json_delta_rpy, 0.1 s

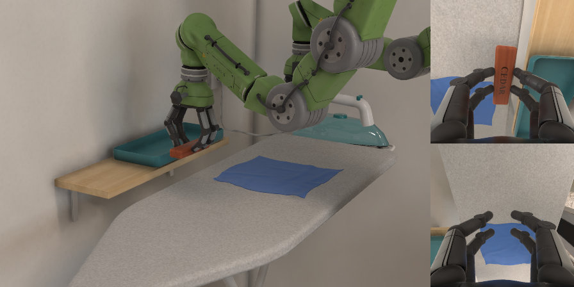R 433 -256 85, 0 0 -100, -100 -4 0, 30, tips 18 -23 146, 18 23 147, -18 23 147, -18 -23 147. L 535 108 62, 4 1 -100, 100 7 4, 28, tips 18 25 146, 18 -19 145, -18 -22 146, -18 22 146. Base. Camera -358 1422 510, 51 -81 -27, -84 -54 1

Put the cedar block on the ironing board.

{"left": {"position": {"x": -13.4, "y": -19.2, "z": -3.0}, "rotation": {"roll": -0.2, "pitch": 0.2, "yaw": 0.3}, "grip": 0.11}}
